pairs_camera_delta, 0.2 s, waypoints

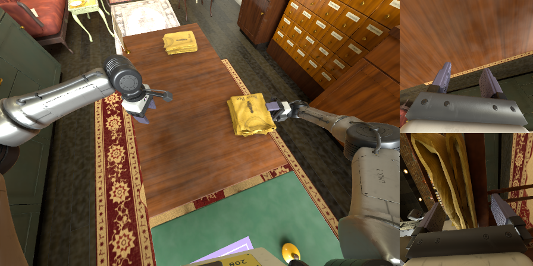R 320 -98 663, -99 12 -5, 1 44 90, 94. L -200 -76 503, 0 44 90, -22 88 -43, 60. Base. Head -10 64. Camera 569, 0 -44 -90

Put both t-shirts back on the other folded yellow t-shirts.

R: position x=-4 y=+1 z=+0 rotation rx=+0.1 ry=-0.3 rz=+0.2 grip=-40 | L: position x=+0 y=+0 z=+0 rotation rx=-0.2 ry=+0.0 rz=+0.0 | base forward=+0 left=+0 turn_left=+0.0 | head pan=-0.2 tilt=-0.1
